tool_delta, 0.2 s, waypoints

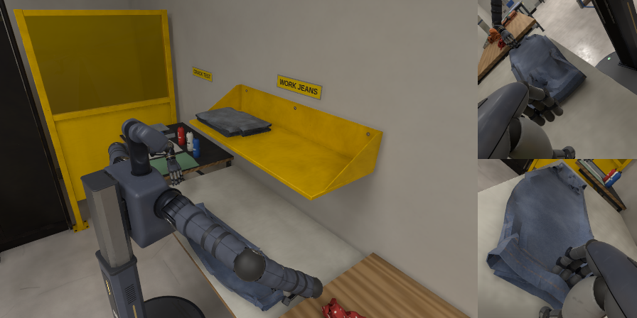R 175 1054 847, -10 98 16, -56 -19 81, 46, tips 15 16 124, 21 77 125, 4 77 125, -13 78 121, -28 79 109. L -393 959 1572, 6 99 -13, -41 14 90, 44, tips 15 -18 124, 21 -76 125, 4 -76 125, -13 -77 121, -28 -79 109. Base. Camera 1832, 0 45 89, 100 -1 0

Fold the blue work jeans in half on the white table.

R497486497498500500499t500500500i500501500m500500500r500499500l499499500 L499500500500500499501t500500500i500500500m500499500r500500500l500500500 B500500500
